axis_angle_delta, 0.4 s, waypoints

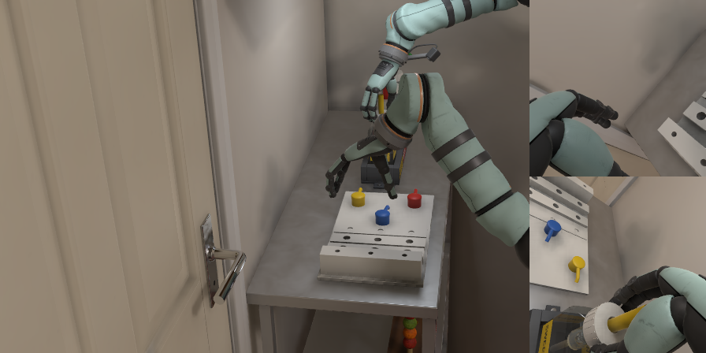R 583 -145 148, 0 -1 -100, 47 88 -1, 36, tips 12 15 104, 20 64 105, 6 63 105. L 490 292 190, 0 1 -100, -100 -9 0, 81, tips 13 10 103, 18 -89 104, 3 -89 105. Base. Camera 121 1466 828, 38 -81 -44, -92 -39 -7

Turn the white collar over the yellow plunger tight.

right position: -0.2 0.0 -0.1; rotation: 0.02 0.00 -1.00 41.3; gripper: 2.1; thumb: 0.2 1.5 -0.3; index: -0.1 -0.8 -0.1; middle: -0.1 -0.8 -0.2
left position: 0.0 0.1 0.0; rotation: 0.94 0.25 0.24 0.1
base: 0.0 0.0 0.0
